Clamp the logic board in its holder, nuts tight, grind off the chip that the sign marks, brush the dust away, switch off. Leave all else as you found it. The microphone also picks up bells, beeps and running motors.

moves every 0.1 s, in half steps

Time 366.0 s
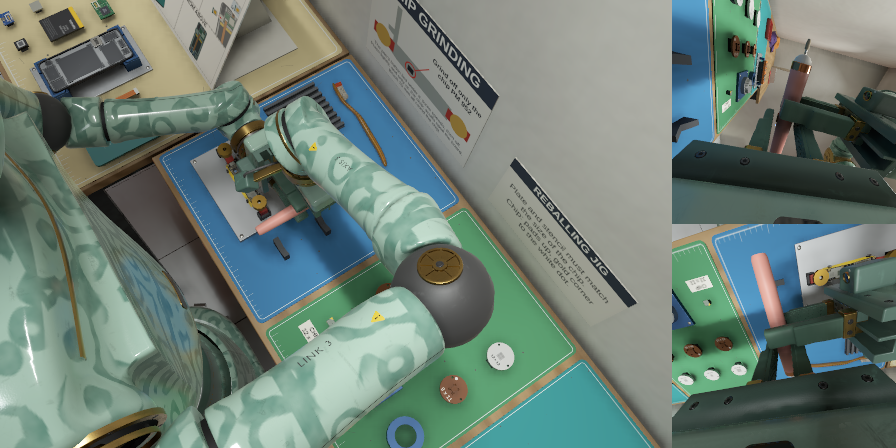C568 R496714348505600503445500584019e527630289 L493711342556500417500400500029e394698371

hold
hold
L500500500500502500488
hold
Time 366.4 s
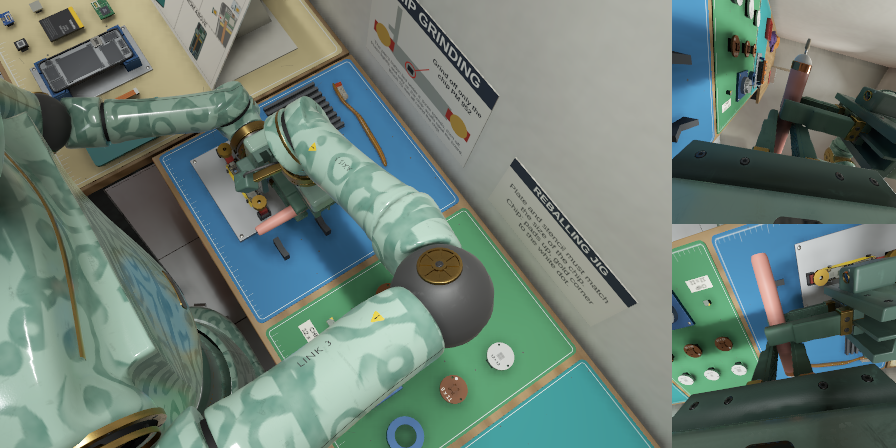C568 R496714348505600503445500584019e527630289 L493711342555500416500400500019e394698371

hold
hold
L500498500500500500508
hold
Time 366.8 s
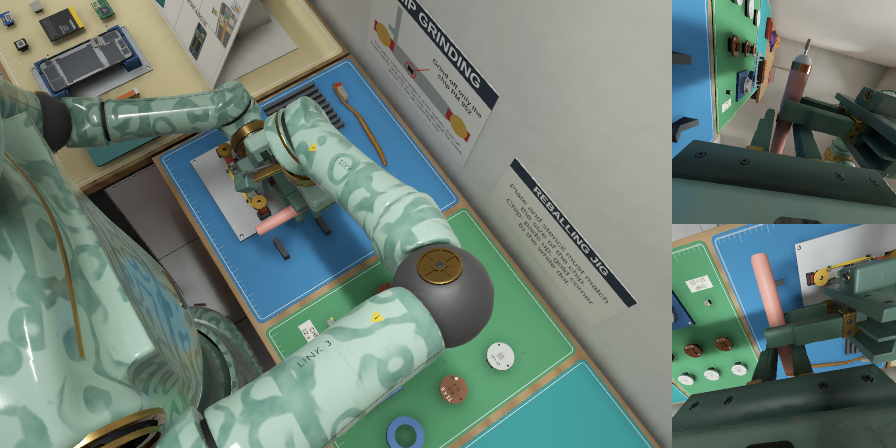C568 R496714348505600503445500584019e527630289 L494711342555500416500400500027e394698371

hold
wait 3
L483500523500500500503
L465498549
L452494570
